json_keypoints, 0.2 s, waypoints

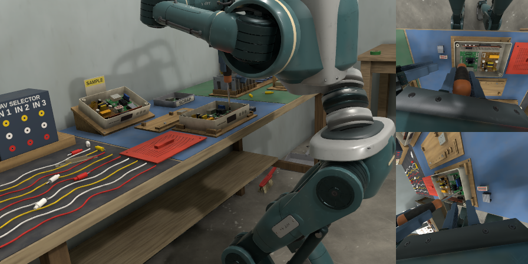R 344 -187 118, 0 67 -75, -1 -75 -67, 20. L 342 -97 172, 0 -1 -100, 21 98 -1, 29. Base. Camera -381 975 376, 60 -74 -31, -79 -61 -8
{"right": {"points": [343.4, -267.2, 207.5, 343.7, -172.4, 131.3, 343.4, -202.2, 104.7]}, "left": {"points": [341.6, -96.3, 291.6, 346.8, -73.6, 171.3, 336.4, -121.3, 171.8]}, "base": [0.0, 0.0, 0.000]}

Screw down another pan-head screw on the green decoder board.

{"right": {"points": [342.8, -265.9, 207.2, 343.5, -171.7, 130.2, 343.3, -201.8, 103.9]}, "left": {"points": [344.0, -94.5, 289.6, 348.9, -88.9, 169.4, 335.5, -103.8, 169.9]}, "base": [-0.1, 0.0, 0.000]}
